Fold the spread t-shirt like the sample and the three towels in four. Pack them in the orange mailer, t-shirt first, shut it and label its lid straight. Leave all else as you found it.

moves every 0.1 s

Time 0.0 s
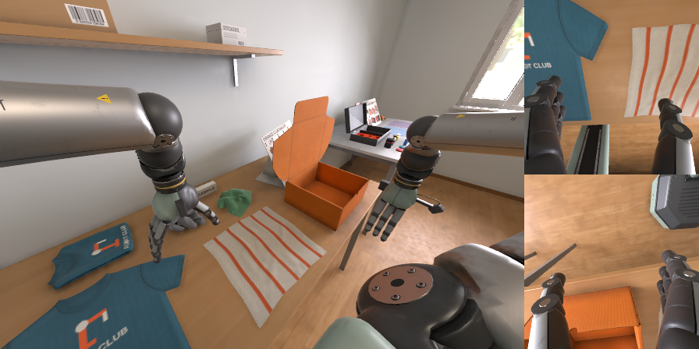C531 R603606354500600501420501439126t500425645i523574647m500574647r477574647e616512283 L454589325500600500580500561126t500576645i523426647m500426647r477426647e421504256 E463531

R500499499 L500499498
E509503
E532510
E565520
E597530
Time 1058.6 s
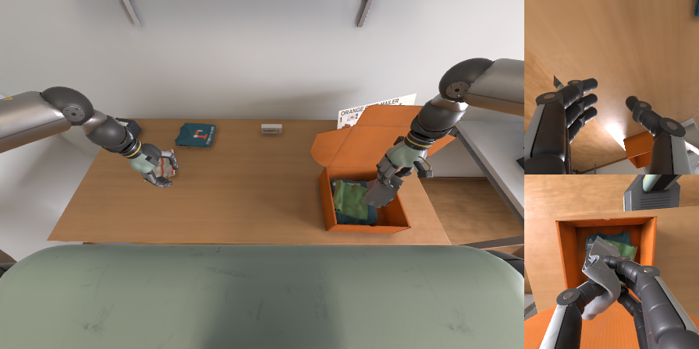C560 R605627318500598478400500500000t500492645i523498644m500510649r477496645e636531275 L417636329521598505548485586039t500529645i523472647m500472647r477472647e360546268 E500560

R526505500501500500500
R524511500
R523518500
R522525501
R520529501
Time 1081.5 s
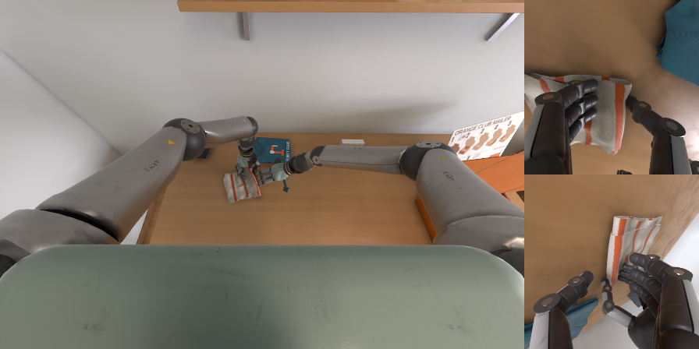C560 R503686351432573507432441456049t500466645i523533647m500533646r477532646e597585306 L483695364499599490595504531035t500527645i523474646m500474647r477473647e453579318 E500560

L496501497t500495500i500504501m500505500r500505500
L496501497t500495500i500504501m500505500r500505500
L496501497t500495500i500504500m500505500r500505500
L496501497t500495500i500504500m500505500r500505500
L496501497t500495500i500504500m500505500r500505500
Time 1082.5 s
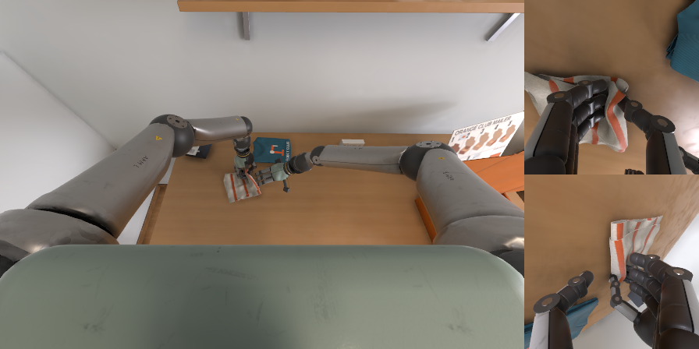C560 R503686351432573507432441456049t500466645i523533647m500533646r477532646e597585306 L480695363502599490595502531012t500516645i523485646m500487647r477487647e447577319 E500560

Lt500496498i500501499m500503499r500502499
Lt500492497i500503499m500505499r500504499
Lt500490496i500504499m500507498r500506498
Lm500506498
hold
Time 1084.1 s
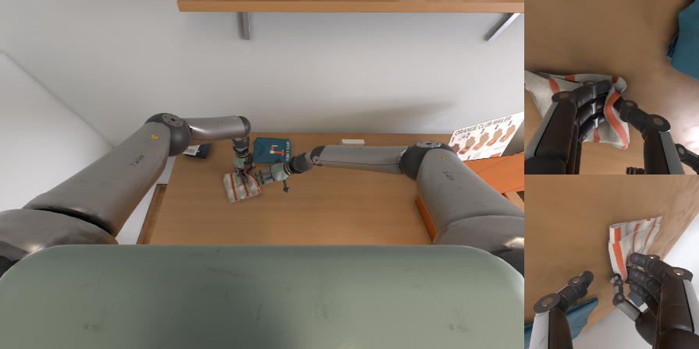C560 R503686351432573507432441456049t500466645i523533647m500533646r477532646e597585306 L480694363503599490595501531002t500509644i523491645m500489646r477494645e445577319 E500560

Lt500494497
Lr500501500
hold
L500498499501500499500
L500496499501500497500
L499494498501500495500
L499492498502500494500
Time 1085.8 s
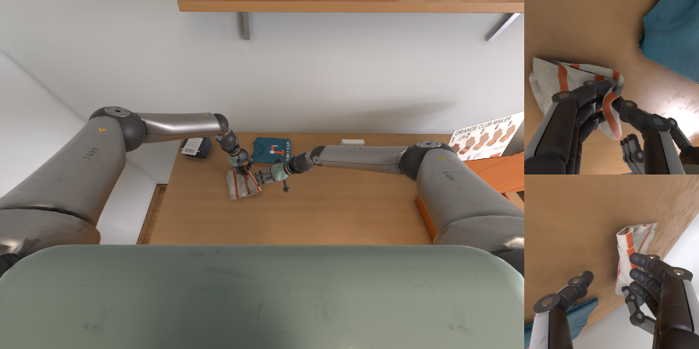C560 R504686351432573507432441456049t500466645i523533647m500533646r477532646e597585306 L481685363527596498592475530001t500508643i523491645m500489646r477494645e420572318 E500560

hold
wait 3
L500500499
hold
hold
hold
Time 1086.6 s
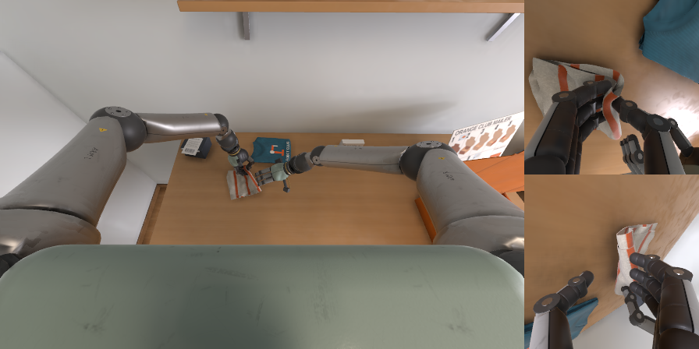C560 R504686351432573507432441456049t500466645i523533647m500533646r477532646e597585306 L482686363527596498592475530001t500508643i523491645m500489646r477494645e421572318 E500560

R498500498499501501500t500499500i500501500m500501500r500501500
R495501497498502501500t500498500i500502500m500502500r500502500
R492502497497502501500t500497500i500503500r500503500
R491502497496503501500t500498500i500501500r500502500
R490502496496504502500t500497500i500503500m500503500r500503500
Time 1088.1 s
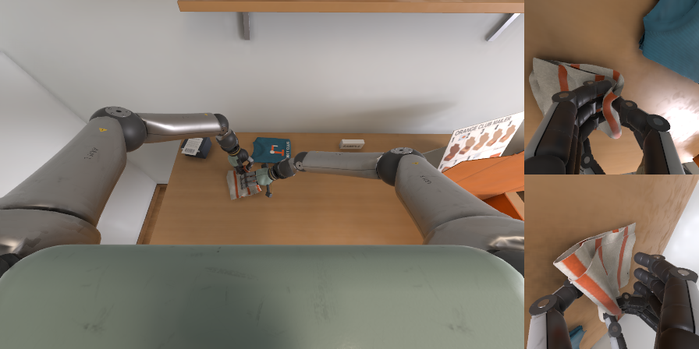C560 R485689346429570505431433473061t500460645i523538647m500539646r477539646e587592307 L482686363527596498592475530001t500508643i523491645m500489646r477494645e421572318 E500560

R493500497500500498500t500502500i500498500m500498500r500498500
R496500498502500496500i500499500m500499500r500499500
R498500498503499494500t500505500i500497500m500497500r500497500
R499501498503499493500t500509499i500495499m500495500r500495500
R498502498503499493500
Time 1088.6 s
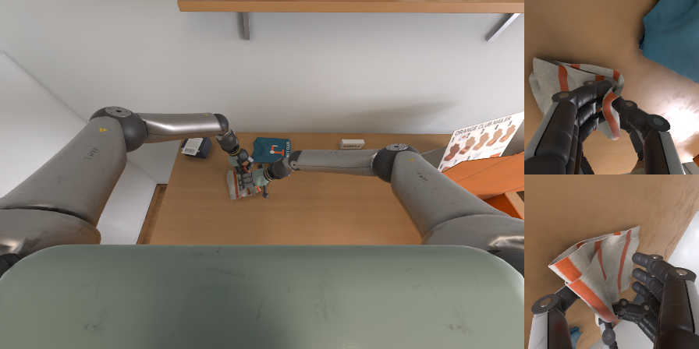C560 R484690345436577507425441470052t500465645i523535646m500535646r477535646e584591309 L482686363527596498592475530001t500508643i523491645m500489646r477494645e421572318 E500560

R498502499503499493500t500501500i500498500m500498500r500498500
R499501499503499492500t500502500i500496500m500496500r500496500
R499502499503500493500t500503501i500496501m500495500r500495500
R499502498503500494500i500496500
R500502499502499495500t500504500i500495500m500495500r500495500
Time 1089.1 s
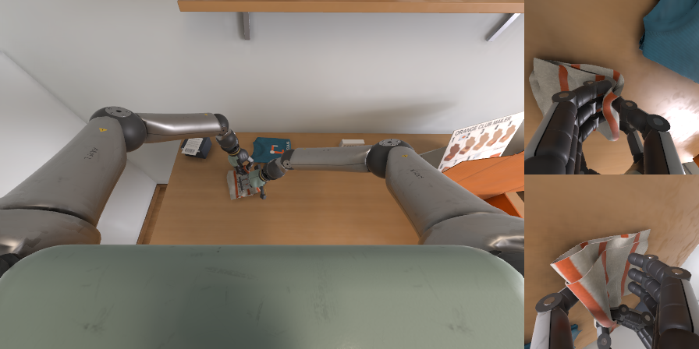C560 R483692345446583511419452466043t500470645i523530647m500530647r477530647e580589311 L482686363527596498592475530001t500508643i523491645m500489646r477494645e421572318 E500560

R501501499502499497500i500498500m500498500r500498500
R500500499501500498500t500501500
Rt500501500m500499500r500499500
Rt500505499i500497500m500497500r500497500
Rt500509498i500495499m500495499r500495499
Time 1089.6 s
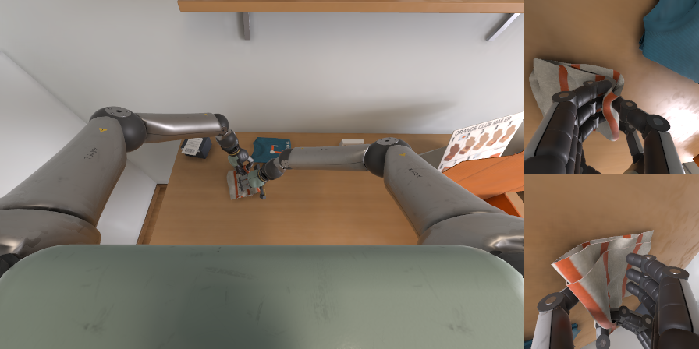C560 R483692345448585511418455465038t500472645i523528647m500527647r477527646e578589312 L482686363527596498592475530001t500508643i523491645m500489646r477494645e421572318 E500560

R501499499500500501500t500499500i500499500m500499500r500499500
R501499499499500503500t500497501m500501500r500501500
R502498499498499505500t500496501i500501500m500501500r500501500
R502497500496499507500r500501500
R503497501495498509500
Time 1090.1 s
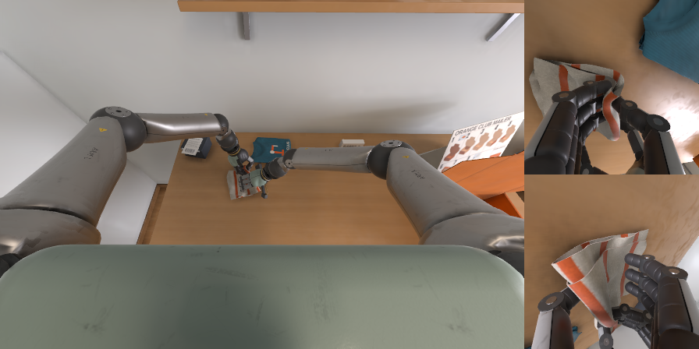C560 R484692345441580507423446467036t500472645i523526646m500526646r477526646e580590311 L482686363527596498592475530001t500508643i523491645m500489646r477494645e421572318 E500560

R503497501494498511500t500503499i500499500m500499500r500499500
R503497501494498512500t500501500e503505496
R503497500494498513500t500502500
R503497501494498513500t500505499i500498500m500498500r500498500
R503497500494499512500t500499500i500501500m500501500r500501500
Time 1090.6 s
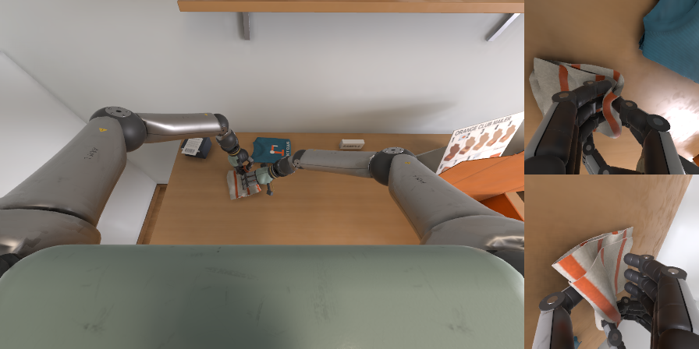C560 R485690346424565496439427471032t500475644i523525646m500525646r477525646e583593308 L482686363527596498592475530001t500508643i523491645m500489646r477494645e421572318 E500560

R503497500494499510500t500503500i500498500m500498500r500498500
R502497500496499508500t500499501i500500501m500500501r500500501
R501498500497499506500t500500501
hold
R501500499t500504499i500498499m500498499r500498499
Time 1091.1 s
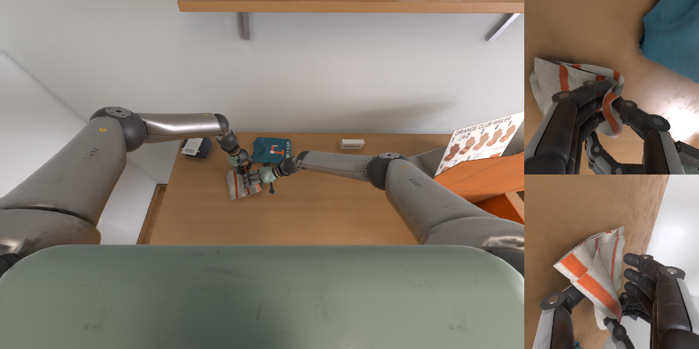C560 R486689347418556491447419475032t500475645i523525647m500525647r477525647e582596306 L482686363527596498592475530001t500508643i523491645m500489646r477494645e421572318 E500560

R501501499t500501500i500498500m500498500r500498500
R501501499t500505500i500494500m500494500r500494500
R501501499
R501501499t500505500i500495500m500495500r500494500
R501501499t500505500i500494500m500494500r500494500
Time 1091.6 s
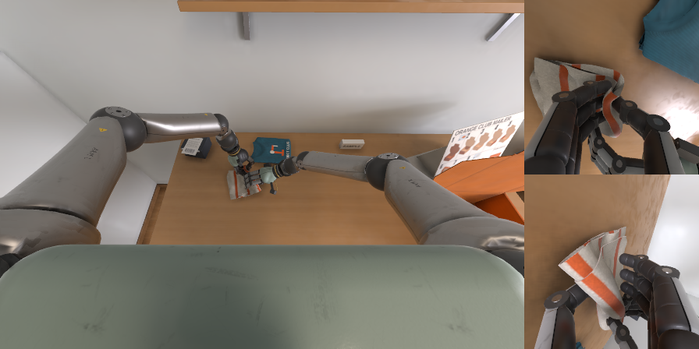C560 R486690347418556491447419475021t500480645i523519647m500519647r477518647e581597306 L482686363527596498592475530001t500508643i523491645m500489646r477494645e421572318 E500560

R502501500t500503499i500498499m500498499r500498499
Rt500506498i500496499m500496499r500496499
R501500499t500502500i500497500m500497500r500497500
R501501499t500503500i500496500m500496500r500496500
R502501500t500502501i500496500m500496500r500496500
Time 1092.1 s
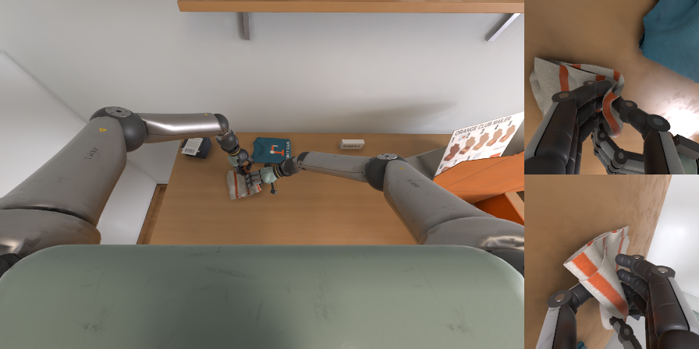C560 R487691347418556491447419475012t500484644i523514647m500514646r477514647e581597306 L482686363527596498592475530001t500508643i523491645m500489646r477494645e421572318 E500560

Rt500503501i500495500m500495500r500495500
R501500499t500504500i500496500m500496500r500496500
R501500499t500504500i500496500m500496500r500496500
R501499499t500505500i500495500m500495500r500495500
Rm500495500r500495500
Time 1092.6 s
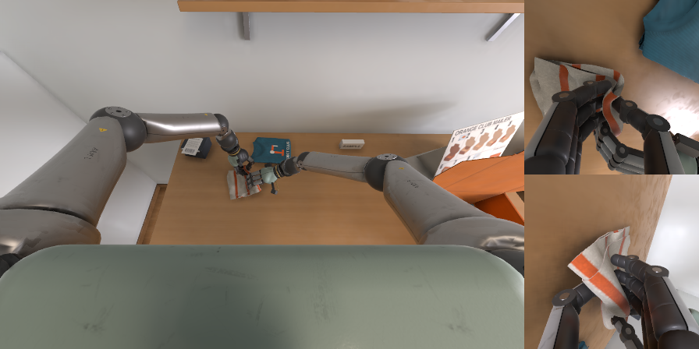C560 R488692347418556491447419475002t500488645i523508646m500508647r477508647e581597306 L482686363527596498592475530001t500508643i523491645m500489646r477494645e421572318 E500560

R500498499t500505500i500495500m500495500r500495500
R500498499t500506500i500495500m500494500r500495500
Rt500502499i500495500m500493499r500495500
Rt500505498i500498499m500495498r500498499
Rt500511496i500496498m500492497r500496498
Rt500515494i500495497m500491496r500494497
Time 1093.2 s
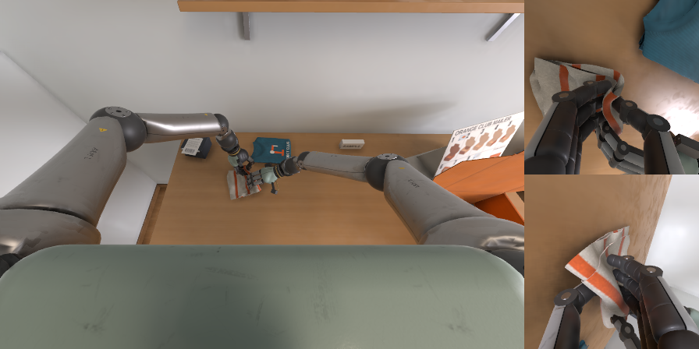C560 R488691347418556491447419475001t500488646i523503647m500507648r477503647e581597306 L482686363527596498592475530001t500508643i523491645m500489646r477494645e421572318 E500560

Rt500516493i500494497
Ri500495498m500489495
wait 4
L500499498t500495498
Lt500497499m500505499r500499500
Lt500502501i500498501m500501500r500496501
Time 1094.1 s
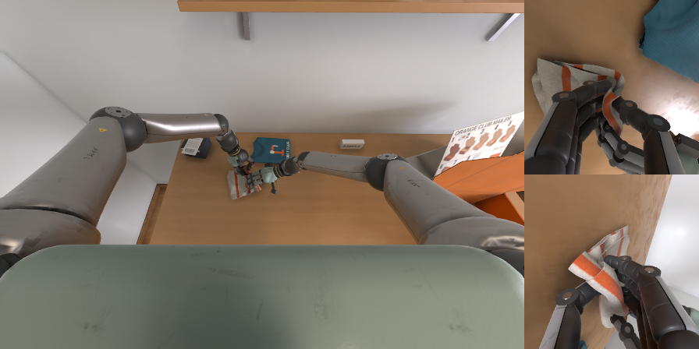C560 R488691347418556491447419475001t500490646i523499645m500509649r477501646e581597306 L482686363527596498592475530002t500509643i523491645m500489647r477494645e421572318 E500560

L499499498t500507502i500495502m500497500r500492502
Lt500506502i500496502m500498500r500494502
L498499499t500509502i500494501m500495500r500493501
L498499499t500503501i500499500m500499500r500498500
L498499499t500504500i500496500m500496500r500496500
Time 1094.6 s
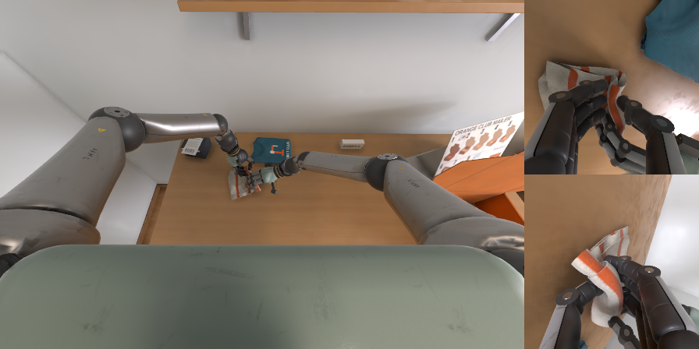C560 R488691347418556491447419475001t500491646i523499645m500509649r477499645e581597306 L481686363527596498592475530013t500516645i523486647m500486647r477486647e420572318 E500560

L498499499t500500499i500499500m500499500r500499500
L497498499t500504500i500496500m500496500r500496500
L497497501t500501500i500499500m500499500r500499500
L497494505t500504500i500496500m500496500r500496500
L496491508t500501500i500499500m500499500r500499500
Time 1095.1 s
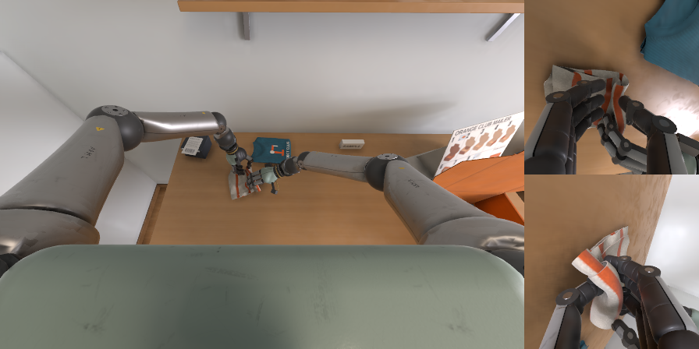C560 R488691347418556491447419475001t500491646i523499645m500509649r477499645e581597306 L479684365527596498592475529019t500519645i523482647m500482647r477482647e420571318 E500560

L494487508t500504500i500496500m500496500r500496500
L492484507t500501500i500499500m500499500r500499500
L488480504t500504500i500496500m500496500r500496500
L485476501t500501500i500499500m500499500r500499500
L481472501t500504500i500496500m500496500r500496500
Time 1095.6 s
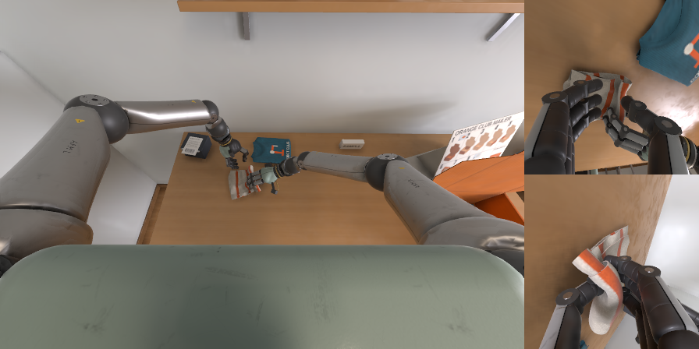C560 R488691347418556491447419475000t500491646i523499645m500509649r477499645e581597306 L473674368527596498592475530025t500522645i523479647m500479647r477479647e415565318 E500560

L480471501t500507500i500494500m500494500r500494500
L479472501499499500500t500508500i500492500m500492500r500492500
L479475500500498501500
L478478495500498502500
L477480490499497502500
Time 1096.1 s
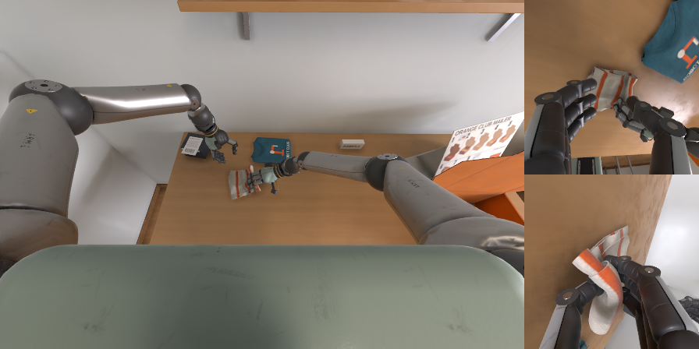C560 R488691347418556491447419475000t500491646i523499645m500509649r477499645e581597306 L461660367525597499592476532041t500530645i523471647m500471647r477471647e404555315 E500560

L476481487499496501500
L476482484500497501500
L476483480500497502500
L476483479499497502500
L476484477499496502500
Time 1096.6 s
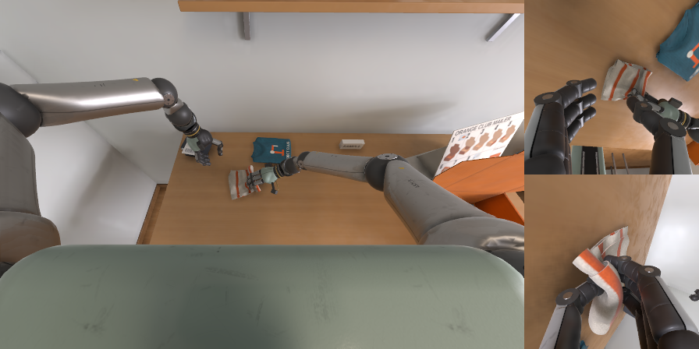C560 R488691347418556491447419475000t500491646i523499645m500509649r477499645e581597306 L447651358523597500590479539042t500530645i523471647m500471647r477471647e389549307 E500560

L478484478499496502500
L479485477499496501500
L480485479500496501500r500501500
L480486477500495501500
L482485477500494500500i500501500m500501500e479491477
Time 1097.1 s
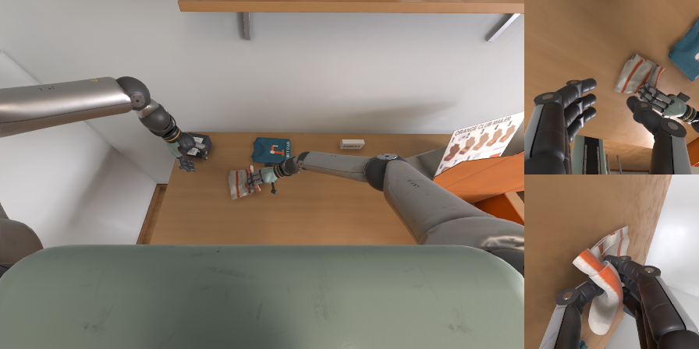C560 R488691347418556491447419475000t500491646i523499645m500509649r477499645e581597306 L436643347521598502586481547042t500530645i523471647m500471647r477471647e376545295 E500560

L482486475500494500500
L483487474500495500500
L485489475500495500500
L487490478501495500500t500499500
L490493482500496500500
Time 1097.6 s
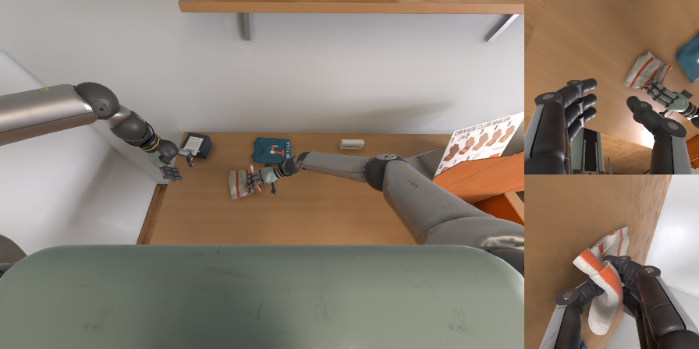C560 R488692348418556491447419475000t500491646i523499645m500509649r477499645e581597306 L427638334521598505581480555041t500530645i523472647m500472647r477472647e366544279 E500560

L494495486
L498497493500499500500
hold
L501499499
hold
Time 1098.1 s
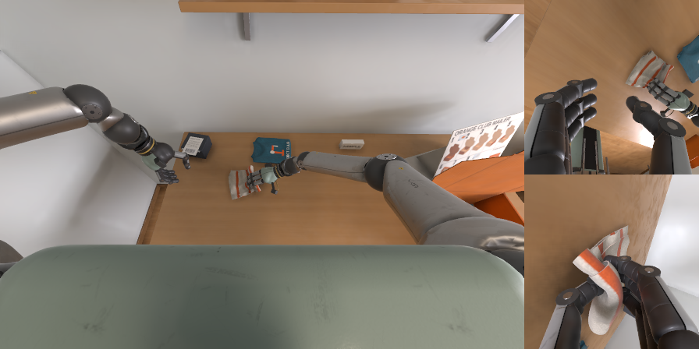C560 R488692348418556491447419475000t500491646i523499645m500509649r477499645e581597306 L425637332521598505580480556040t500529645i523472647m500472647r477472647e363544275 E500560

hold
hold
L502498499
L502498499
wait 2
R500497498502500499500
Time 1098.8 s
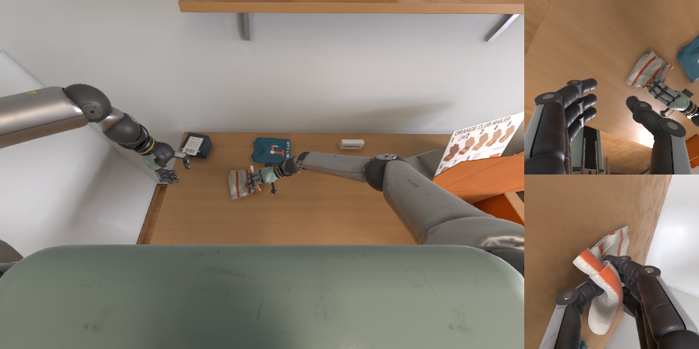C560 R488692348418556491447419475000t500491646i523499645m500509649r477499645e581597306 L426637332521598505580480556040t500529645i523472647m500472647r477472647e364544275 E500560

R500495498504500497500
R499493497506501495500
R498492496507502493500
R498490496508502492500
R497489496508501492500
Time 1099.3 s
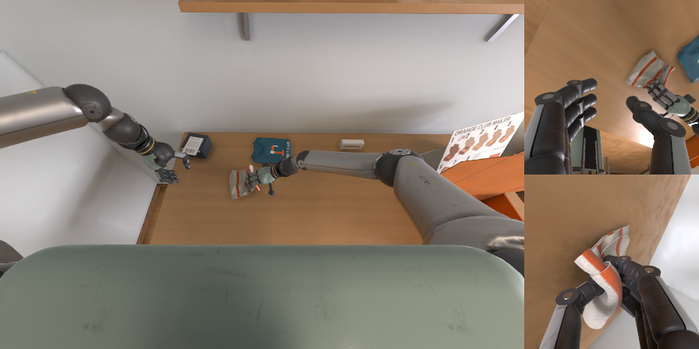C560 R487688347425566501437430467000t500491646i523499645m500509649r477498645e587593307 L426637332521598505580480556040t500529645i523472647m500472647r477472647e363544275 E500560

R497488495509501491500
R496487495509502491500
R496487495508502491500
R496487496506501491500e496486510
R494486496501501490500
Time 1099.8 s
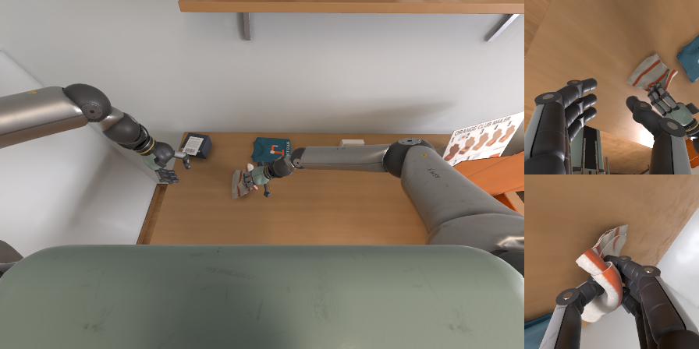C560 R484681345438577512426446460000t500491646i523499645m500509649r477498645e589587310 L425637332521598505580480556040t500529645i523472647m500472647r477472647e363544276 E500560

R492485497497502489500
R491485496496502488500
R492485496495501488500
R492483496495501488500
R493483496495502488500
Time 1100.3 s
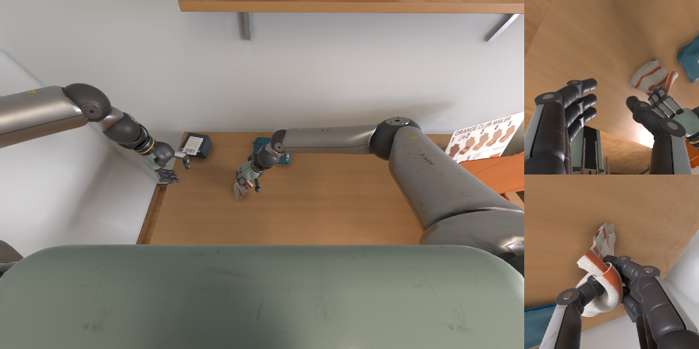C560 R480673343456590507414461467000t500491646i523498645m500509649r477498645e578578317 L426637332521598505580480556040t500529645i523472647m500472647r477472647e364544275 E500560

R494482495495502488500
R495481495495501488500
R496479495494501488500
R497477496494502488500
R497476495494502489500
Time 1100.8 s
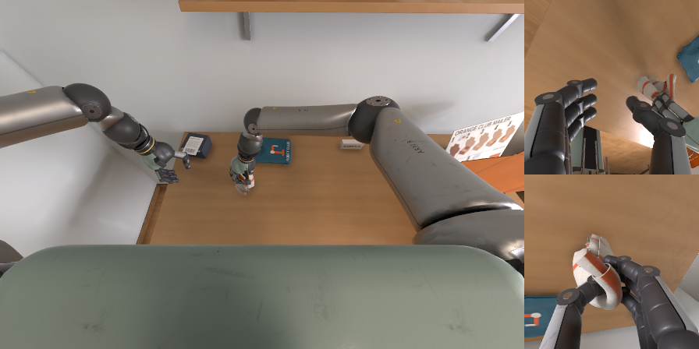C560 R477663341477597498406477473000t500491646i523498645m500509649r477498645e562568322 L426637332521598505580480556040t500529645i523472647m500472647r477472647e364544275 E500560

R498476494494501489500
R498475494494501488500e465477501
R499477494494502489500e466474500
R501478493496502492500e476474500
R505479492498502495500e491477500
